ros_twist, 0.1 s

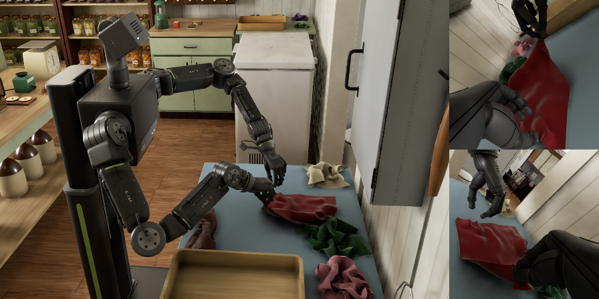R 519 -84 863, 21 13 -97, 82 52 25, 0, tips 11 36 105, 19 38 104, 3 44 106, -9 36 47, -18 35 43. L 543 90 823, 7 -9 -99, -60 79 -12, 22, tips 12 -22 104, 20 -56 105, 5 -56 105, -8 -34 55, -18 -33 50. Base. Camera 561 -1253 1675, -13 87 -47, 99 13 -3

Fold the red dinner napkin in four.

right_twist: {linear: {x: 0.000, y: 0.000, z: 0.000}, angular: {x: 0.00, y: 0.00, z: 0.00}}
right_gripper: {position: 0.000}
right_thumb: {thumb_x: 0.000, thumb_y: 0.000, thumb_z: 0.000}
right_index: {index_x: 0.000, index_y: 0.000, index_z: 0.000}
right_middle: {middle_x: 0.000, middle_y: 0.000, middle_z: 0.000}
right_ring: {ring_x: 0.000, ring_y: 0.000, ring_z: 0.000}
right_little: {little_x: 0.000, little_y: 0.000, little_z: 0.000}
left_twist: {linear: {x: 0.005, y: -0.010, z: -0.061}, angular: {x: 0.17, y: 0.11, z: -0.36}}
left_gripper: {position: 0.027}
left_thumb: {thumb_x: 0.002, thumb_y: 0.019, thumb_z: 0.000}
left_index: {index_x: -0.005, index_y: -0.013, index_z: 0.004}
left_middle: {middle_x: 0.002, middle_y: -0.018, middle_z: 0.005}
left_ring: {ring_x: 0.000, ring_y: 0.000, ring_z: 0.000}
left_little: {little_x: 0.000, little_y: 0.000, little_z: 0.000}
cmd_vel: {linear: {x: 0.000, y: 0.000}, angular: {z: 0.00}}
